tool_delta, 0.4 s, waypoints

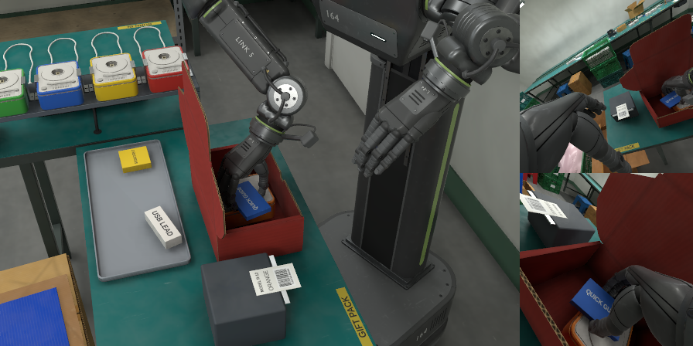R -31 795 867, 0 100 -6, -84 -3 -54, 47, tips 12 7 104, 18 67 105, 3 66 105, -11 66 102, -23 61 92. L 175 569 723, -10 98 15, 85 0 52, 81, tips 13 10 103, 18 -89 104, 3 -90 105, -11 -90 102, -24 -88 86. Base. Camera 852, -1 65 76, 100 1 0

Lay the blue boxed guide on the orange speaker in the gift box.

R497498450500500503510t500494500i500507500m500508500r500508500l500509500 L500500500
